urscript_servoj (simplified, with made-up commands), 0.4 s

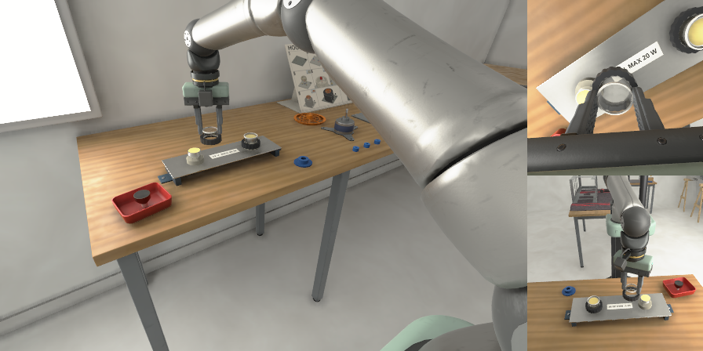R joints 16 64 30 47 -28 75 -146, 744 -52 116, 0 0 -100, -46 -89 0, 41. Torso joints 508. Base. Camera 85 203 401, 71 -47 -53, -54 -84 2
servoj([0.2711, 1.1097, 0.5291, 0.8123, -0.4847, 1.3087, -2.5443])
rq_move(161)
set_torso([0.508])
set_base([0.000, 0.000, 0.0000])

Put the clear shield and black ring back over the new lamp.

servoj([0.2010, 1.1262, 0.5314, 0.8229, -0.4931, 1.2944, -2.5240])
rq_move(175)
